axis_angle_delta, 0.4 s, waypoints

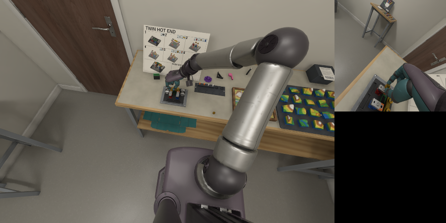R 512 209 121, 0 2 -100, 0 100 2, 3, tips 15 34 124, 16 58 126, 7 45 63, -10 43 56, -22 42 51. Base. Camera 7 163 791, 46 7 -88, 14 -99 0

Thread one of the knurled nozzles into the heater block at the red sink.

position: 0.6 0.3 -0.8; rotation: 0.00 0.00 1.00 19.6; gripper: 0.0; thumb: 0.2 1.7 -0.6; index: 0.3 -1.8 -0.7; middle: 0.0 0.0 0.0; ring: 0.0 0.0 0.0; little: 0.0 0.0 0.0
base: 0.0 0.0 0.0
